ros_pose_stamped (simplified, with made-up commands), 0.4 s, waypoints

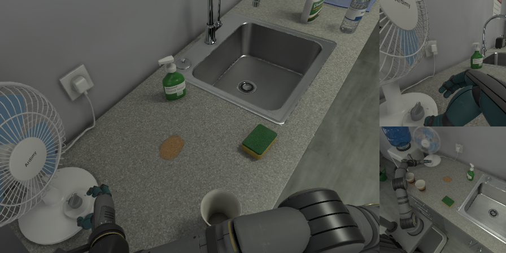R 584 319 1015, 76 23 -60, 39 -91 14, 46, tips 13 10 104, 18 68 105, 3 69 105. Camera 252 310 1542, 42 -45 -79, -79 -61 -7
pose: {position: {x: 0.5838, y: 0.3190, z: 1.0151}, orientation: {x: -0.870, y: -0.210, z: -0.445, w: 0.027}}
gripper: {position: 0.0456}
thumb: {thumb_x: 0.0129, thumb_y: 0.0103, thumb_z: 0.1042}
index: {index_x: 0.0177, index_y: 0.0685, index_z: 0.1052}
middle: {middle_x: 0.0035, middle_y: 0.0686, middle_z: 0.1051}

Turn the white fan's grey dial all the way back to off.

pose: {position: {x: 0.6198, y: 0.3214, z: 0.9951}, orientation: {x: -0.870, y: -0.210, z: -0.445, w: 0.027}}
gripper: {position: 0.0365}
thumb: {thumb_x: 0.0130, thumb_y: 0.0152, thumb_z: 0.1043}
index: {index_x: 0.0177, index_y: 0.0655, index_z: 0.1052}
middle: {middle_x: 0.0035, middle_y: 0.0666, middle_z: 0.1051}
